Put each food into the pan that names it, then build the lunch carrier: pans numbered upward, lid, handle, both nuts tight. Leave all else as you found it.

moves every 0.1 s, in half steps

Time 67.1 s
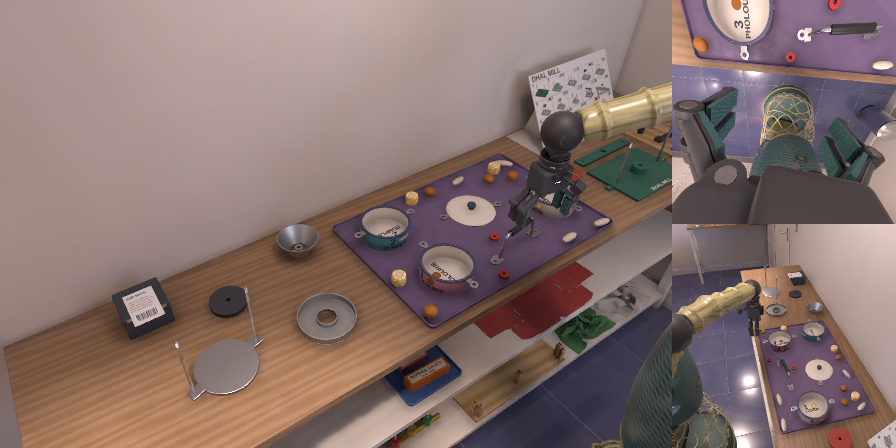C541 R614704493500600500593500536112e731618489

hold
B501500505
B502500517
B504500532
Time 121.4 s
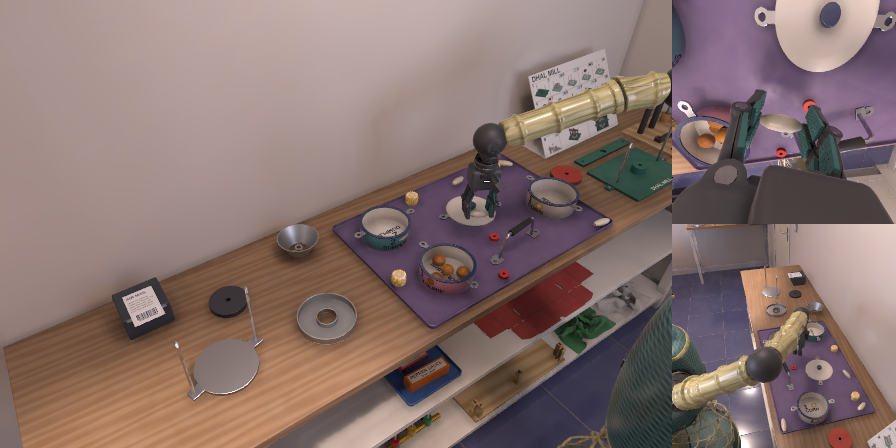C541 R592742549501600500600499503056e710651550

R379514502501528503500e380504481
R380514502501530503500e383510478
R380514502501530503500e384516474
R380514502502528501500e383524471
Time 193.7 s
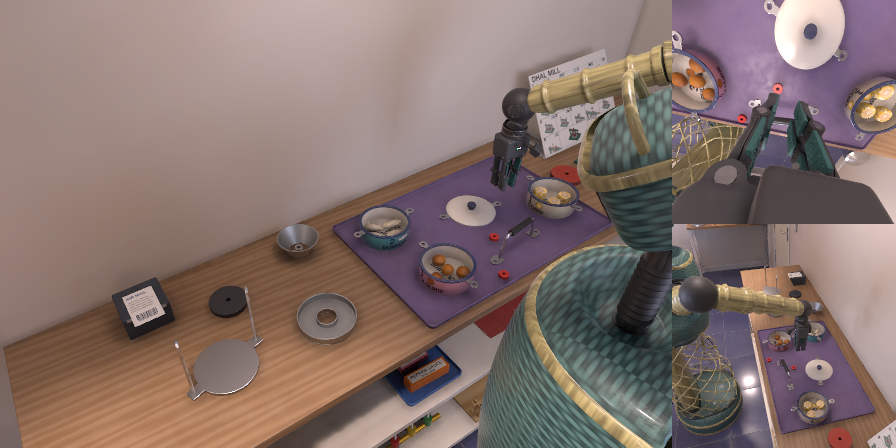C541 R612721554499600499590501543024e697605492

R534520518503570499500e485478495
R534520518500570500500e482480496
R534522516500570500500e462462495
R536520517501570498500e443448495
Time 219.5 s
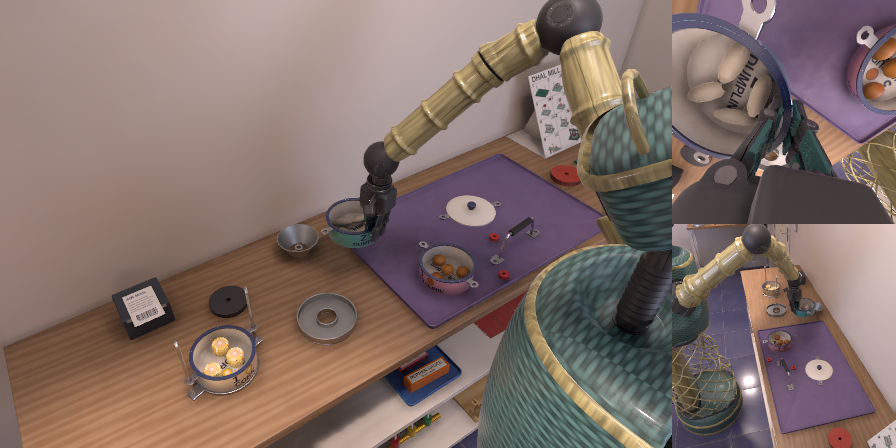C541 R517732516495600504578506438011e606593501

R431462420499494502500e453476466
R430460422501494503500e451478464
R432460423501494503500e453480464
R432460423499494502500e453482464
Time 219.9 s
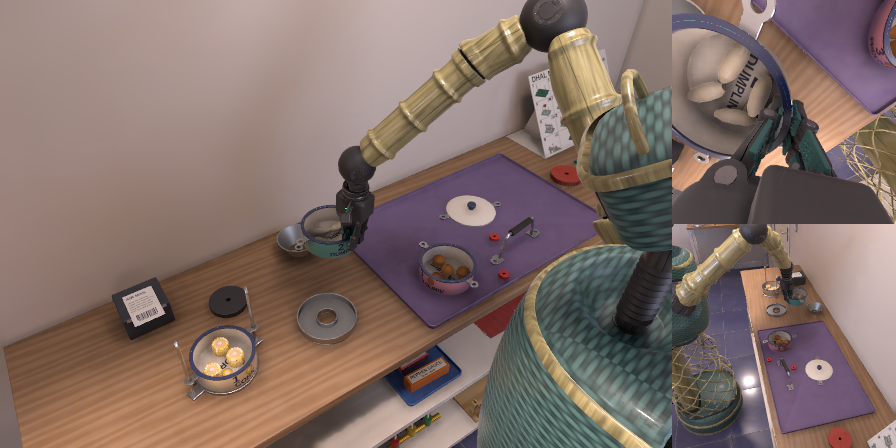C541 R501724499495600504581506442011e595588493

R432460423499496502500e454484462
R432462423501494503500e454486462
R432460423501494503500e455488461
R434460424500494500500e455488461
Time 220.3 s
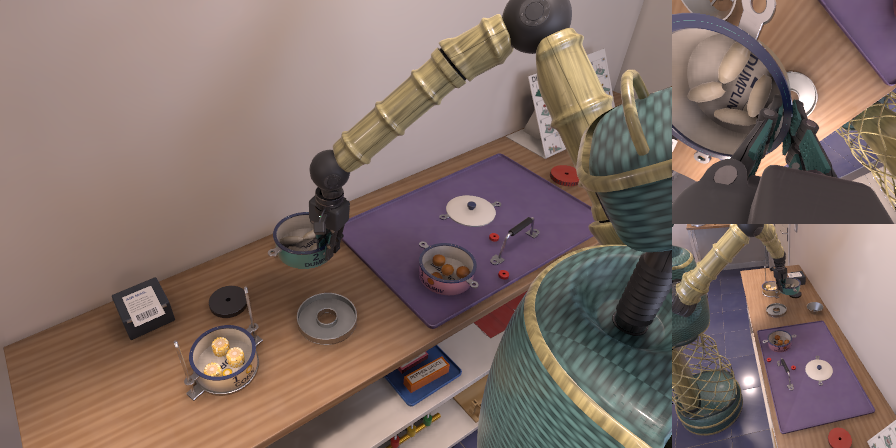C541 R486716482495600504583506445011e585585485

R432462423499494502500e453490460
R431462425501494503500e453492460
R432462423499494502500e455494461
R432460421499494502500e455496459
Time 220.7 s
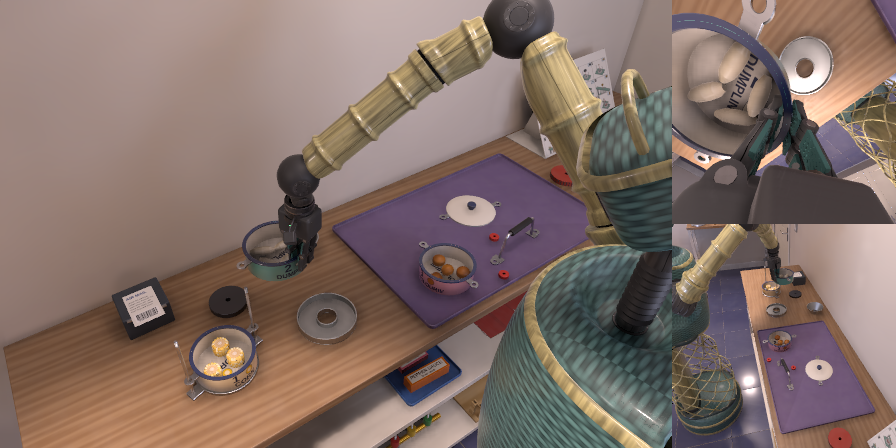C541 R473709467495600503586506449011e574583476

R432460423501494503500e456498457
R434462424501494503500e454498456
R434462424499494502500e454500456
R432462423499494502500e453504454
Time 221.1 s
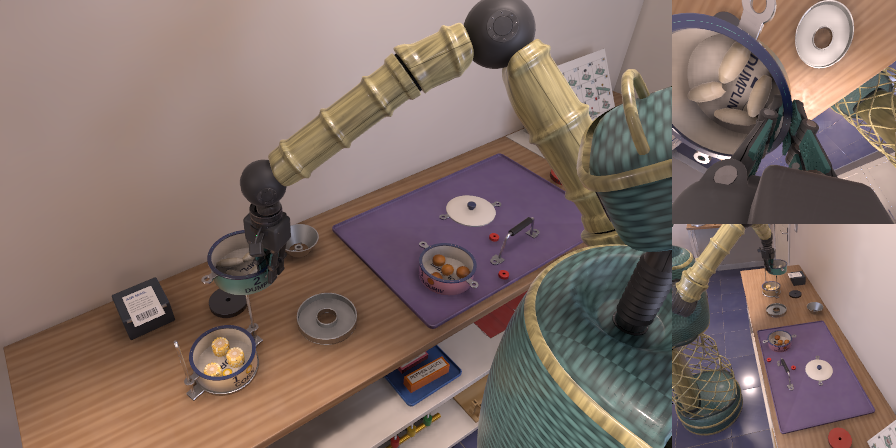C541 R458700450495600503588506453011e563583467

R432466423501494503500e451508453
R434484424501494503500e446514453
R438510429e441522456
R458538451499498502500
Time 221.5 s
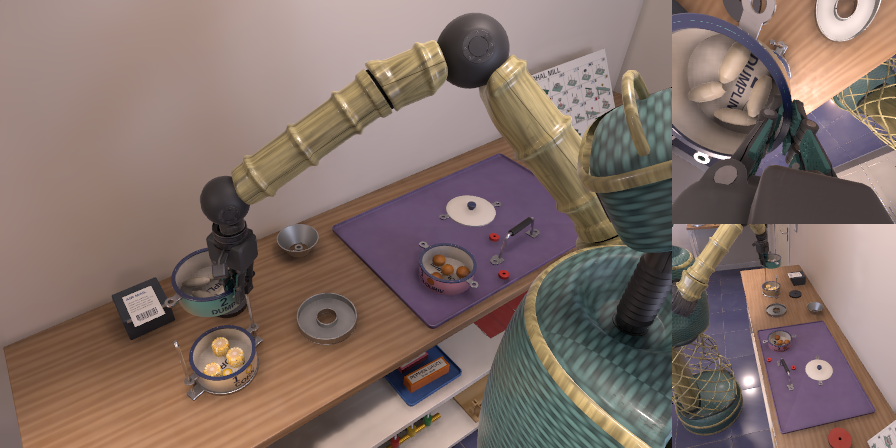C541 R442699432495600503590506456011e551587457

R479554476499498502500
R494548494
R500532500
R503516499
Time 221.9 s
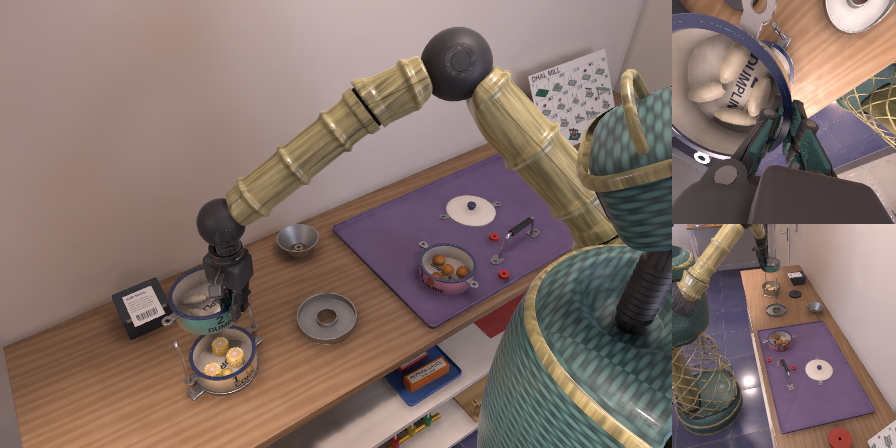C541 R441708431495600502590506457011e545591454

hold
hold
R502496501501500503500
hold
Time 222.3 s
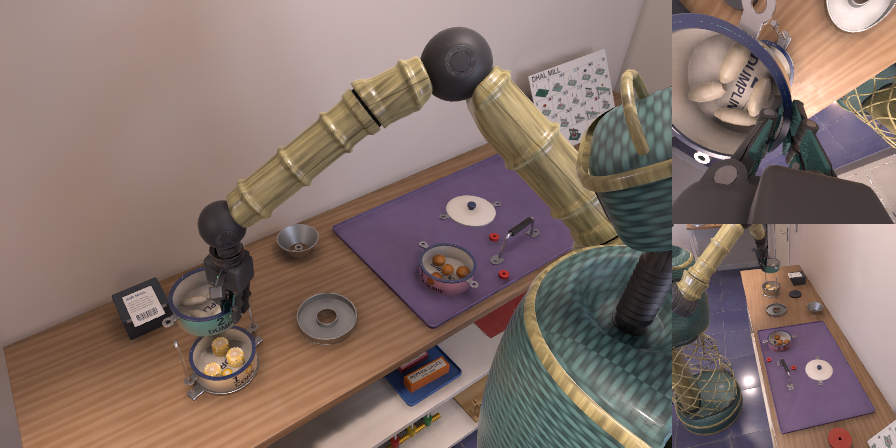C541 R441708430494600502590507457011e545591454

R500498500
hold
R500498500
hold
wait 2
